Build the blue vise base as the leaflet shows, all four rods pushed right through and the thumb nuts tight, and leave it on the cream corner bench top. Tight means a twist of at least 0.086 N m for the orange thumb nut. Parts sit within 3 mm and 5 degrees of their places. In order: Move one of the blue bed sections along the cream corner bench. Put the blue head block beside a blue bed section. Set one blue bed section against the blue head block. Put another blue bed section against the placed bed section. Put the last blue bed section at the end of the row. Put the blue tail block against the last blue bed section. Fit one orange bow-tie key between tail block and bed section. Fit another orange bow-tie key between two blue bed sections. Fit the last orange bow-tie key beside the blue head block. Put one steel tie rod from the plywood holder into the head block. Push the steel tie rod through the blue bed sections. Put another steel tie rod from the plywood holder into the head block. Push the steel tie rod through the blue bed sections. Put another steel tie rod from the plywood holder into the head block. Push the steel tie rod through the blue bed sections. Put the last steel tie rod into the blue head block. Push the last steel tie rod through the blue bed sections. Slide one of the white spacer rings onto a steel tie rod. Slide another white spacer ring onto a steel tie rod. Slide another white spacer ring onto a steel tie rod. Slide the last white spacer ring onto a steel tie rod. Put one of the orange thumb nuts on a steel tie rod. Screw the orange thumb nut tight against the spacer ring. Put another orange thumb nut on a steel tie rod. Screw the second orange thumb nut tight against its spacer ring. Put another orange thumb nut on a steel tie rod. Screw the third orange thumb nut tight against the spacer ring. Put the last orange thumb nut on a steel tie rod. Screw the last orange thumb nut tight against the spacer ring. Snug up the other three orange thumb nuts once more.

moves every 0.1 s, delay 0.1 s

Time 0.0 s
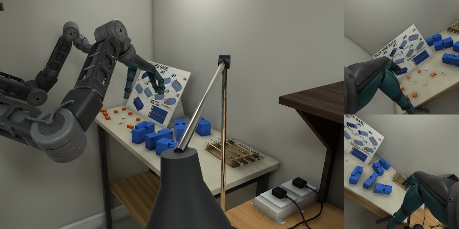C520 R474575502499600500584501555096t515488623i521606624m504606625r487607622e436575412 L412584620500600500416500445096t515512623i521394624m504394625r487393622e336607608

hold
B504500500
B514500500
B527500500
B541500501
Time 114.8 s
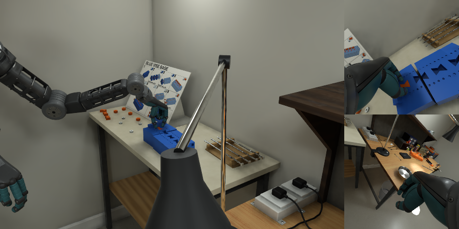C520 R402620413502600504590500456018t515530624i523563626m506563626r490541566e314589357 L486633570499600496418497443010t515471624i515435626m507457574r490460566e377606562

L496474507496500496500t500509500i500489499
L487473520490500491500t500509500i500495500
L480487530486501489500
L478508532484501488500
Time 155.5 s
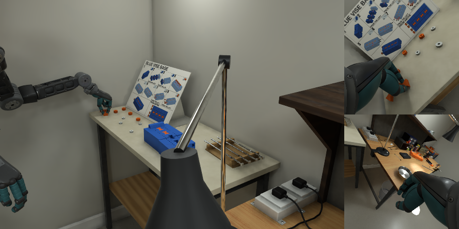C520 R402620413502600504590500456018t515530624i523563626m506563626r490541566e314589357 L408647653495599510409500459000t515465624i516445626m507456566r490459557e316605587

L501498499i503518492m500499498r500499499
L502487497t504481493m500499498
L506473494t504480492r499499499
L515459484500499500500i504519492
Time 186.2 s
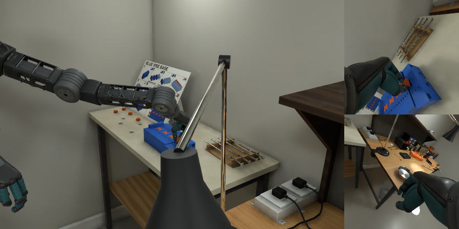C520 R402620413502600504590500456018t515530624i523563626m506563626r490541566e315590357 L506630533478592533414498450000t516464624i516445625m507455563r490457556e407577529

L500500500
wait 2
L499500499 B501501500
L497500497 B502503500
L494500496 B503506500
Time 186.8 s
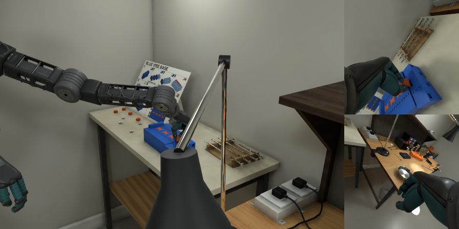C520 R402620413502600504590500456018t515530624i523563626m506563626r490541566e315590357 L506630533478592533413497450000t516464624i516445625m507455563r490457556e407577529

L492499496 B505508500
L491500495 B507509500
L490499492 B507511500
L488500491 B508512500
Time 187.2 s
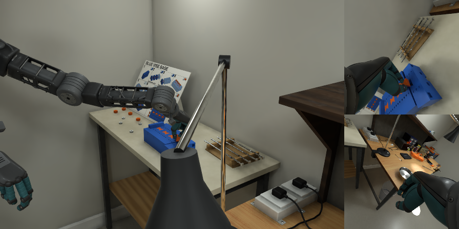C520 R405620415502600504590500456018t515530624i523563626m506563626r490541566e319590360 L506630533478592533413498450000t516464624i516445625m507455563r490457556e408583536

L487501494 B509513500
L488500491 B508513500
L488499492 B508512500
L487501493 B508511500
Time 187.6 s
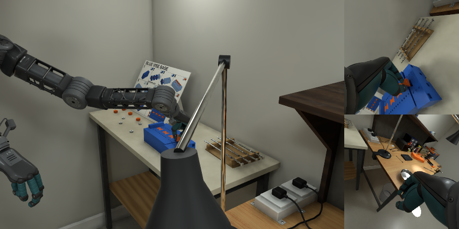C520 R410620418502600504590499456018t515530624i523563626m506563626r490541566e323590363 L506629533478592533413498450000t516464624i516445625m507455563r490457556e410587540

L490500492e497505505 B507510500
L492499493 B506509500
L493500496 B504507500
L494501497 B503505500
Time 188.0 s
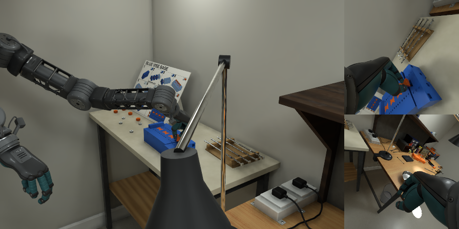C520 R415620421502600504590500456018t515530624i523563626m506563626r490541566e328590365 L506629533478592533413498450000t516464624i516445625m507455563r490457556e413590545

B502503500
hold
L500500500
hold
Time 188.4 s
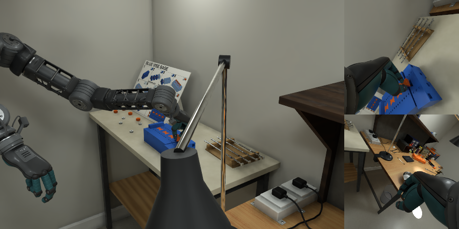C520 R416620423502600504590500456018t515530624i523563626m506563626r490541566e329590367 L506630533478592533414498450000t516464624i516445625m507455563r490457556e414591547

hold
hold
hold
hold
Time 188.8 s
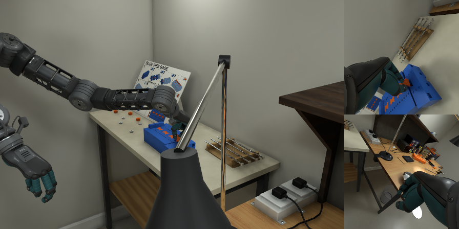C520 R416620422502600504590500456018t515530624i523563626m506563626r490541566e329590366 L505630533478592533414497450000t516464624i516445625m507455563r490457556e414591547

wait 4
L500503500500501502500
L500506500500501504500
L500505499
L501504499
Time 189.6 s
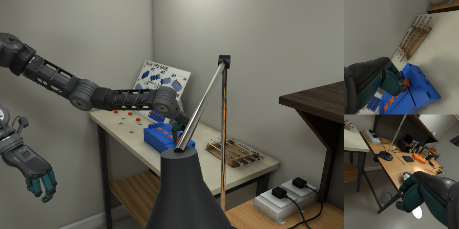C520 R416620422502600504590500456018t515530624i523563626m506563626r490541566e329590367 L505631533475591534413494450000t516464624i516445625m507455563r490457556e414591546

hold
L501501500
L501500499
L502500499
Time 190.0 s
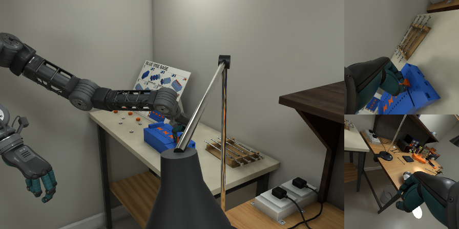C520 R416620422502600504590500456018t515530624i523563626m506563626r490541566e329590367 L506632533475591534413494451000t516464624i516445625m507455563r490457556e414590545

hold
L501500500501499500500
L500500499503499498500
L499500498504499495500
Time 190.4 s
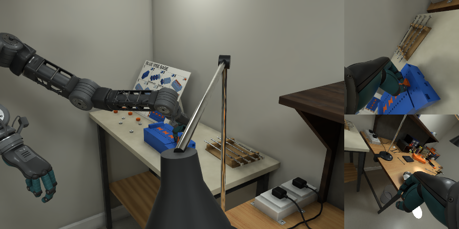C520 R416620422502600504590500456018t515530624i523563626m506563626r490541566e329590367 L506632533476590535414496450000t516464624i516445625m507455563r490457556e415590544

L498501499505500493500
L498501499505500493500
hold
L500500500501500498500
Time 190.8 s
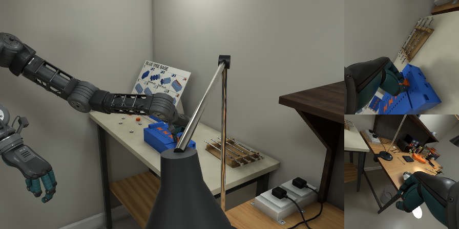C520 R416620422502600504590500456018t515530624i523563626m506563626r490541566e329590367 L506632532483590540414506450000t516464624i516445625m507455563r490457556e413592545

hold
hold
hold
L500500500501500501500
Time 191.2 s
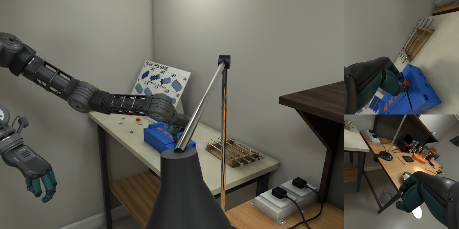C520 R416620422502600504590500456018t515530624i523563626m506563626r490541566e329590367 L506632532484590541414507450000t516464624i516445625m507455563r490457556e413593546

L501501501501500502500
L501501502501499502500
L502500503
L502500504501499500500
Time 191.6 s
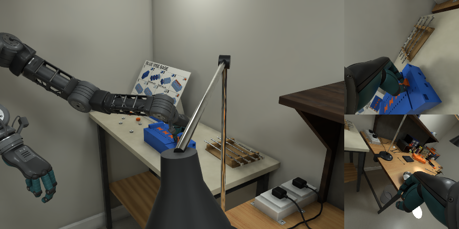C520 R416620422502600504590500456018t515530624i523563626m506563626r490541566e329590367 L506632533482589542414506449000t516464624i516445625m507455563r490457556e413592545

L502500504501499500500
L501500504
L500500503500498500500
L499500503
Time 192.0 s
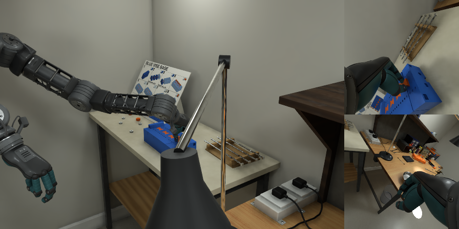C520 R416620422502600504590500456018t515530624i523563626m506563626r490541566e329590367 L507632535481589542415507448000t516464624i516445625m507455563r490457556e414591544

L499500501500498500500
L499500501
hold
hold
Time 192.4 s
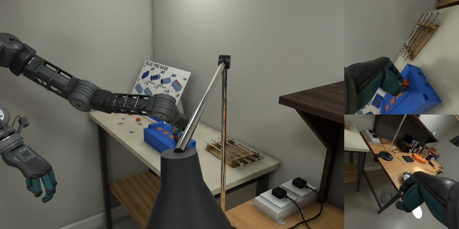C520 R416620422502600504590500456018t515530624i523563626m506563626r490541566e329590367 L506632535480589542416506446000t516464624i516445625m507455563r490457556e414591544

hold
hold
L500500501496501498500
L499500502492501497500
L498501503492500496500
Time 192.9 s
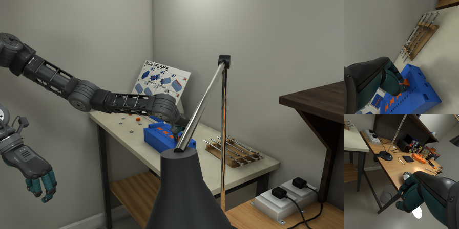C520 R416620422502600504590500456018t515530624i523563626m506563626r490541566e329590367 L507632535481590540416506446000t516464624i516445625m507455563r490457556e413592545

L498501502493500496500
L499501501493500496500
L499501502493500496500
L499501503493500496500
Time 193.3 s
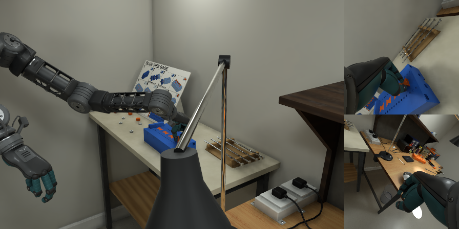C520 R416620422502600504590500456018t515530624i523563626m506563626r490541566e329590366 L506633536487595529416505446000t515464624i516445625m507455563r490457556e410595550

L498501503493500496500
L499502502495500497500
hold
hold
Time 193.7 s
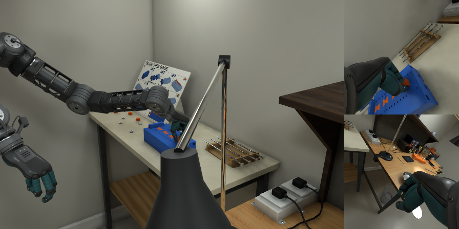C520 R416620422502600504590500456018t515530624i523563626m506563626r490541566e329590366 L506633536492598520416504446000t516464624i516445625m507455563r490457556e408598554

L500500500
hold
hold
hold
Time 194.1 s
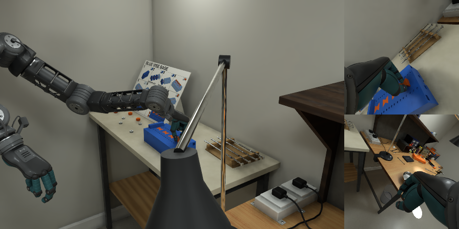C520 R416620422502600504590500456018t515530624i523563626m506563626r490541566e329590366 L506633536492598520416504446000t516464624i516445625m507455563r490457556e408598554

Lt503481493i503518492
Lt501492498i501508498
Lt500501500i500499500
Lt500503500i500497500
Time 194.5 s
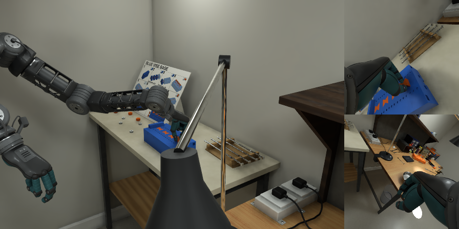C520 R416620422502600504590500456018t515530624i523563626m506563626r490541566e329590367 L506633536492598520416504446001t515465624i516444626m507455563r490457556e408598554

Lt501504500i500496500
Lt500505500i499494500m500501504r500501504
Lt500505500i499495500r500502506
Lt500504500m500502505r500502507
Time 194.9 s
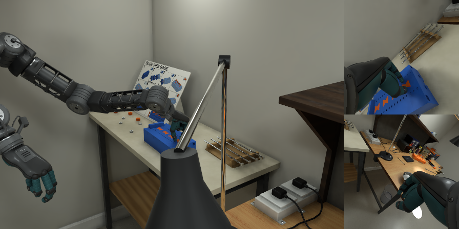C520 R416620422502600504590500456018t515530624i523563626m506563626r490541566e329590367 L506633536492598520416504446007t515469624i516438625m507456565r490458559e408598554

Lt500503500m499500506r500501505
Lr500500503
Lm500499504r500500502
hold
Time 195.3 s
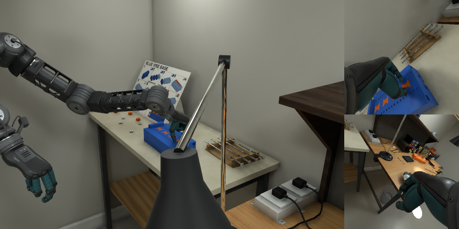C520 R416620422502600504590500456018t515530624i523563626m506563626r490541566e329590367 L506633536492598520416504446011t515472624i515436625m506457571r490459565e408598554

Lt500501501m500500502
hold
Lt500500501
Lm500500501
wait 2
L499492500
L498481499t500500499
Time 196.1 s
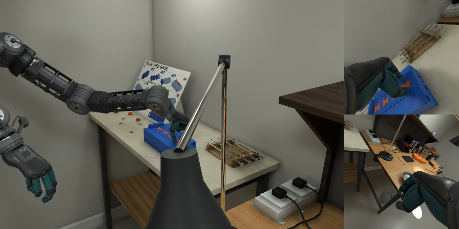C520 R416620422502600504590500456018t515530624i523563626m506563626r490541566e329590367 L506632536492598520416504446010t515472625i515436625m506457574r490460566e408598554

L491476491499502499500t500499499
L480479479498505499500
L467487466497508498500t500499500
L459494456496511498500
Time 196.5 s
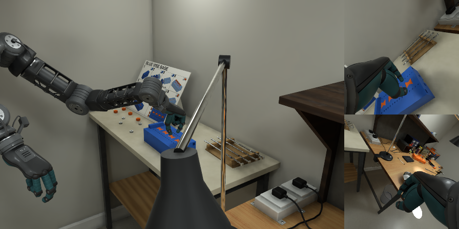C520 R416620422502600504590500456018t515530624i523563626m506563626r490541566e329590367 L500623530495598518414505450010t515471624i515436625m506457574r490460566e407599556

L455498452495512498500
L454499451495512497500e480518500
L454499451495512497500e482515499
L455499451495512498500
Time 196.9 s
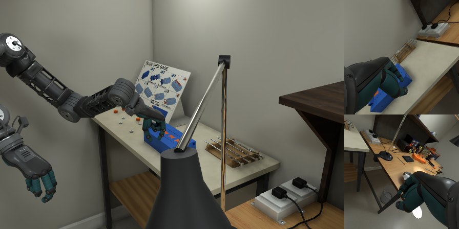C520 R416620422502600504590500456018t515530624i523563626m506563626r490541566e329590367 L481622510502599512406506465009t515470624i515436625m506457574r490460566e398607556

L455500450495512498500
L455500451495512498500
L460500457496511498500
L467500465497509498500
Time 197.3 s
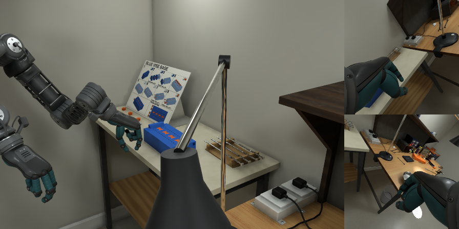C520 R416620422502600504590500456018t515530624i523563626m506563626r490541566e329589367 L460622487508600504402508483009t515470624i515436625m506457574r490460566e389614552

L480500478497505499500e496504496
hold
L500499500
hold
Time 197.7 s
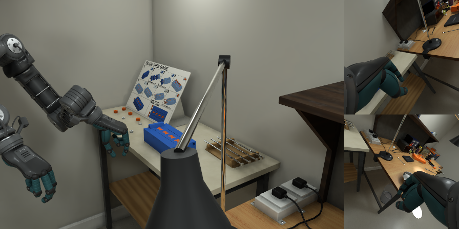C520 R416620422502600504590500456018t515530624i523563626m506563626r490541566e329590367 L455622481509600501401509487009t515470624i515436625m506457574r490460566e388615551

hold
Lt500503501i500496501
Lt500514502i499483502
Lt500528502i499470501
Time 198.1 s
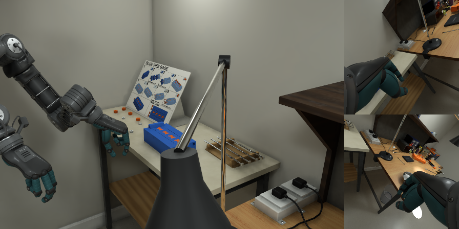C520 R416620422502600504590500456018t515530624i523563626m506563626r490541566e329590367 L455621481509600501401509487012t515472625i515433626m506457574r490460566e388615551

Lt500535498i500469498
Lt500527496i501476496
hold
hold
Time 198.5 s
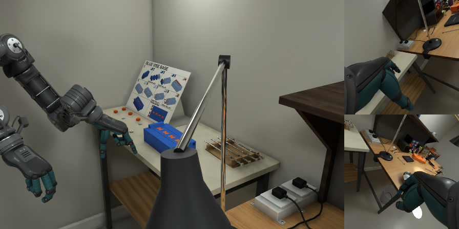C520 R416620422502600504590500456018t515530624i523563626m506563626r490541566e329590367 L455621481509600501401509487069t515510623i515395624m506457574r490460566e388615551

hold
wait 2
B500500501
B502502506
B505507516
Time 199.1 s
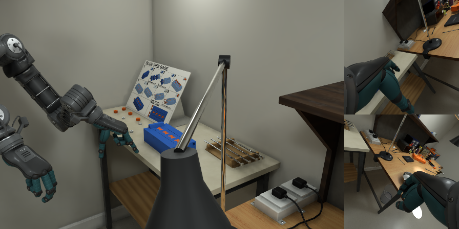C520 R416620423502600504590500456018t515530624i523563626m506563626r490541566e329590367 L455621482509600501401509487072t515512623i515394624m506457574r490460566e388615551

B508512527
B511516538
B514519548
B518522557
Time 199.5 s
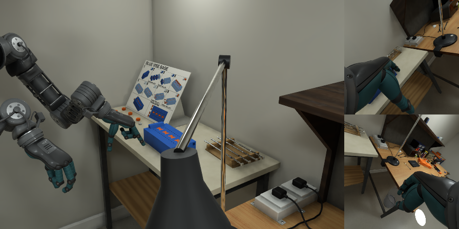C520 R427620436502600504594500465018t515530624i523563626m506563626r490541566e342590371 L461621498509600501403509478072t515512623i515394624m506457574r490460566e388615560

B521525564
B525527571
B528528576
B531528579
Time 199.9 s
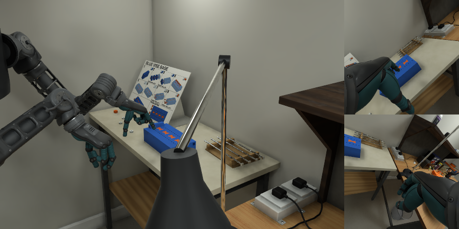C520 R448620466501600504599500484018t515530624i523563626m506563626r490541566e376590385 L469621534508600503409509460072t515512623i515394624m506457574r490460566e385615579

B534526580
B535524580
B535522579
B535518576
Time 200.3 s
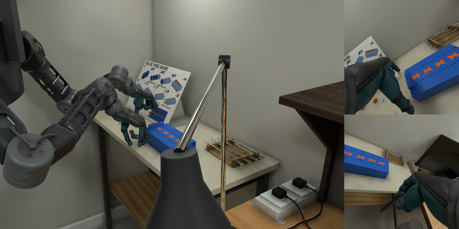C520 R468620505500600504600500507018t515530624i523563626m506563626r490541566e416590410 L472621576507600505421509439072t515512623i515394624m506457574r490460566e380615600

B534515572
B531512566
B528509558
B524507550
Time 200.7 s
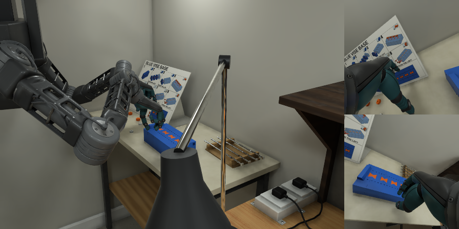C520 R480620539499600504596500528018t515530624i523563626m506563626r490541566e450590436 L469621609506600506435509424072t515512623i515394624m506457574r490460566e373615615

B519505541
B514502530
B509501519
B504501509
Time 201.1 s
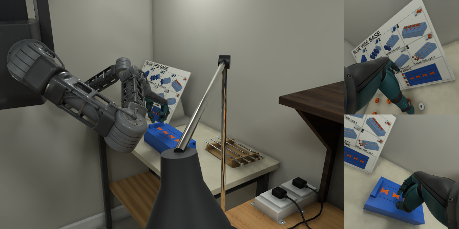C520 R483620557499600504592500538018t515530624i523563626m506563626r490541566e467590453 L465621625506600507444509418072t515512623i515394624m506457574r490460566e368615621

hold
hold
hold
hold
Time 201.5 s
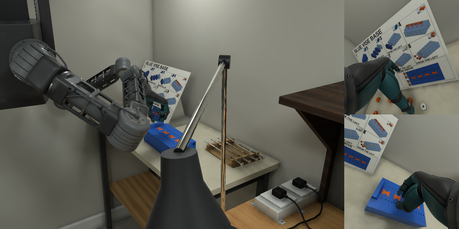C520 R483620558499600504592500539018t515530624i523563626m506563626r490541566e468590455 L464621626505600507445509417072t515512623i515394624m506457574r490460566e368615621

hold
hold
hold
hold
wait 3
